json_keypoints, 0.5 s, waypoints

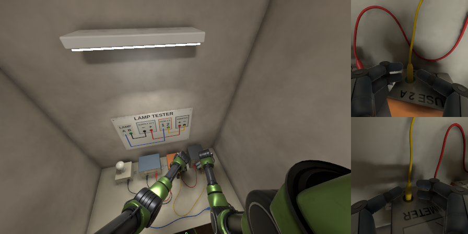R 478 -311 895, 6 25 -97, -12 96 24, 24, tips 0 -21 129, 12 20 130, -12 20 130. L 482 -135 897, 2 -25 -97, 15 96 -24, 25, tips 0 22 129, 12 -20 130, -12 -20 130. Base. Camera 116 -20 1843, 71 -16 -68, -22 -98 0
{"right": {"points": [471.4, -340.7, 1010.8, 480.8, -332.2, 889.4, 475.4, -289.4, 900.1], "thumb": [0.0, -21.3, 129.4], "index": [11.5, 20.4, 130.4], "middle": [-11.5, 20.0, 130.5]}, "left": {"points": [480.5, -105.9, 1013.6, 485.7, -114.0, 892.0, 479.2, -156.8, 902.7], "thumb": [0.0, 21.5, 129.2], "index": [11.5, -20.2, 130.2], "middle": [-11.5, -20.1, 130.3]}, "base": [0.0, 0.0, 0.000]}

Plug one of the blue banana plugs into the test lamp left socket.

{"right": {"points": [443.4, -340.2, 1032.8, 451.8, -333.4, 911.3, 452.1, -290.1, 921.9], "thumb": [0.0, -21.6, 129.0], "index": [11.5, 20.9, 130.5], "middle": [-11.5, 19.9, 130.3]}, "left": {"points": [458.5, -74.5, 1036.5, 462.4, -79.7, 914.6, 463.4, -123.5, 924.8], "thumb": [0.0, 22.3, 129.3], "index": [11.5, -20.8, 130.2], "middle": [-11.5, -20.9, 130.3]}, "base": [0.2, 0.0, 0.000]}
